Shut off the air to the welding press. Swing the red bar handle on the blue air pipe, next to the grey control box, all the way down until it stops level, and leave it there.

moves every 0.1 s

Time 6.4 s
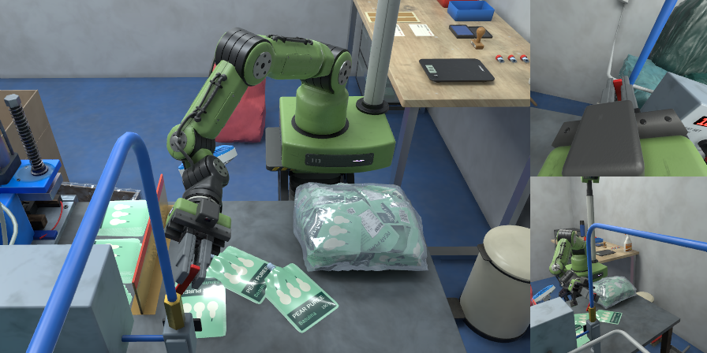C539 R476630354500499400415448500014e493589452

R508505501500500522500
R508505501500500522500
R507506501500500522500
R507506501500500522500
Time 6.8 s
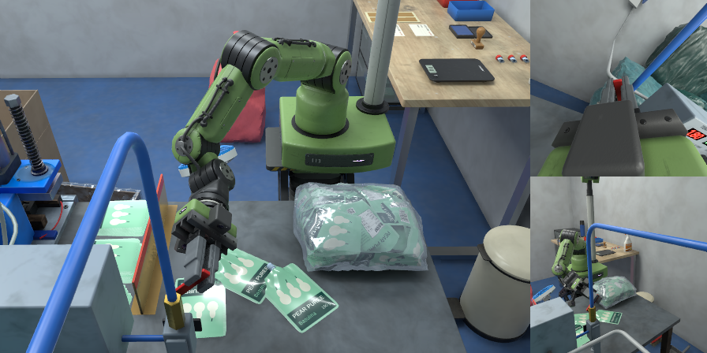C539 R479632354500500400432427500014e496590450

R506506501500501523500
R505507501500501522500
R505507501500500522500
R504507501500500522500
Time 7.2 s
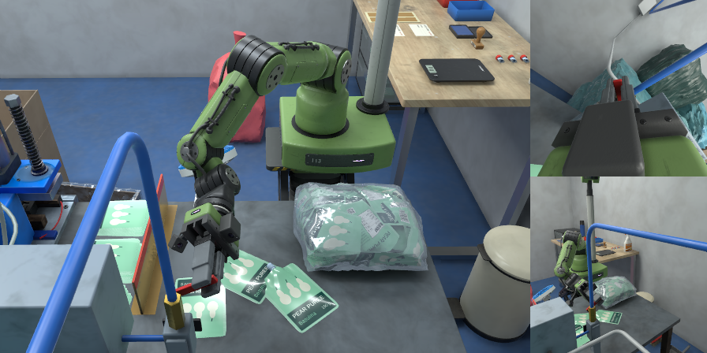C539 R481635354500500400455411500014e499591447

R503507501500500522500
R503508501500500522500
R502508501500501522500
R501508501500501522500
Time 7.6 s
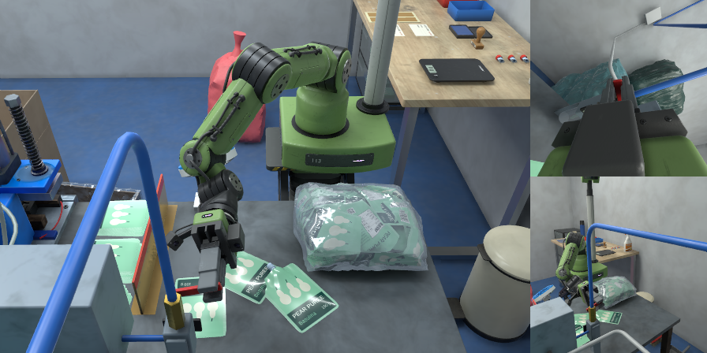C539 R482638354500500400481402500014e501594445

R501507501500500521500
R500507501500500520500
R499505501500500517500
R499503501500501513500
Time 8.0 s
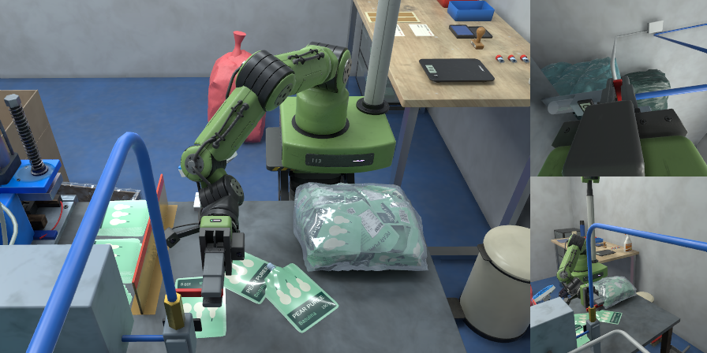C539 R482641354500500400503400500014e503596443

R499502501
R499502501500500506500
hold
hold
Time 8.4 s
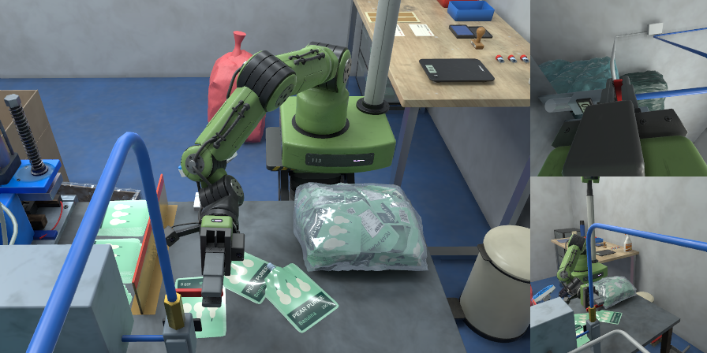C539 R482641354500500400506400500015e503597442

R499502501500500504527
hold
hold
hold
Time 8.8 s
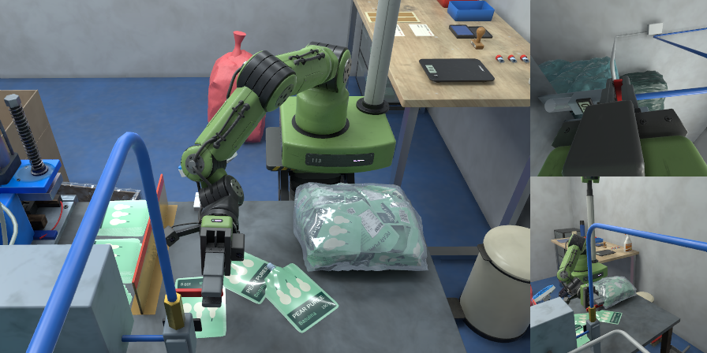C539 R482641355500500400507400500020e503597442

hold
R501498500500500502500
R501497501
hold
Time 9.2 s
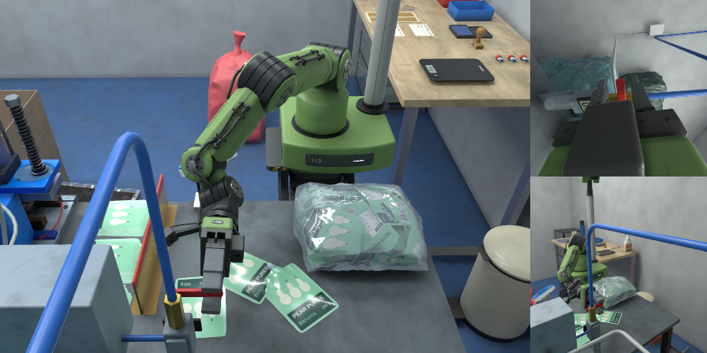C539 R482642354500500400509400500042e503597442

R500498503500500499500
R500498511504500496500
R500497521509501493534
R500495531513501495500
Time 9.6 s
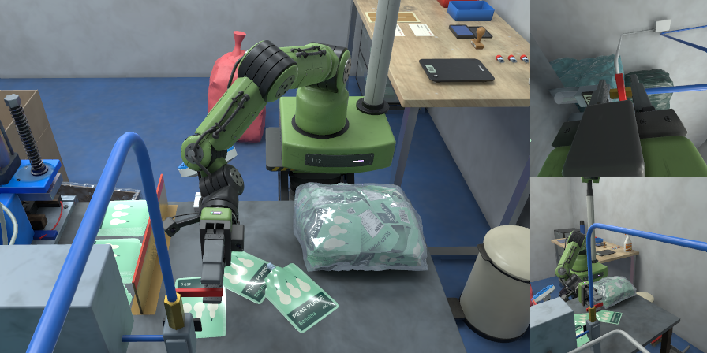C539 R482641360499509400503400491042e504592444

R501492536516500498540
R500489538517500500540
R500486537517500500538
R500487530514499500500
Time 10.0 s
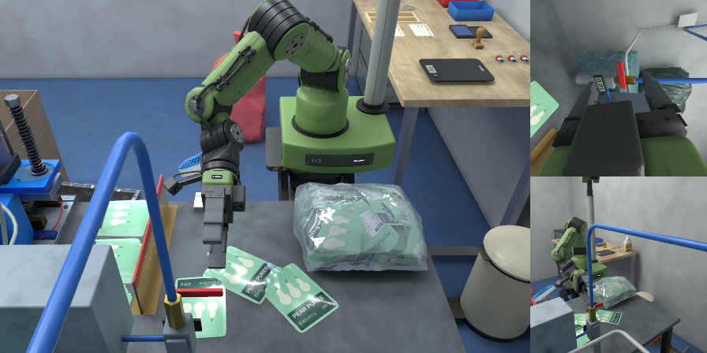C539 R482637375499531405502405469082e509575451

R500489522510499500500
R499494512506500500500
R500497505
hold
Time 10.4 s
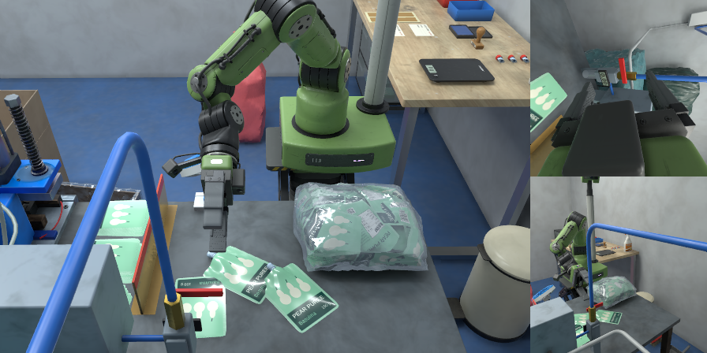C539 R482635379500538407502407462094e512569456

hold
hold
hold
hold
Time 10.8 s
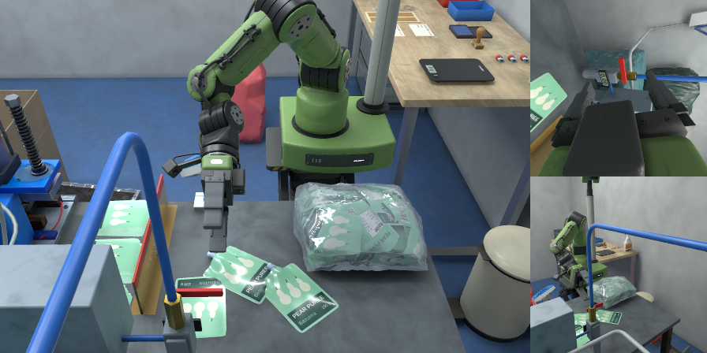C539 R482635379500538407502407462094e512569456

hold
hold
hold
hold
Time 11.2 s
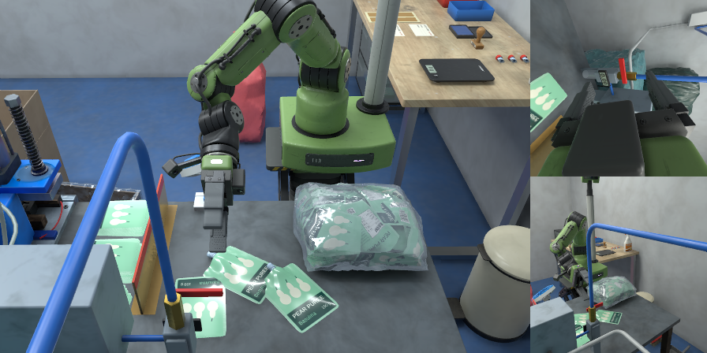C539 R482635379500538407502407462094e512569456

hold
hold
hold
hold
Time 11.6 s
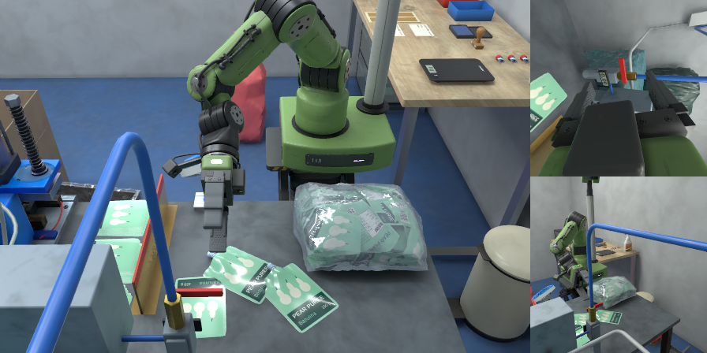C539 R482635379500538407502407462094e512569456

hold
hold
hold
hold
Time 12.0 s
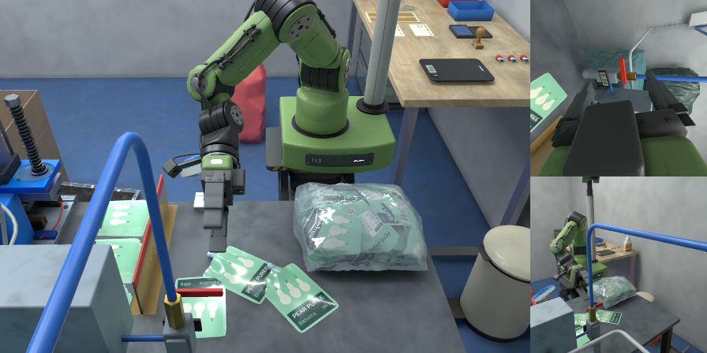C539 R482635379500538407502407462094e512569456

done
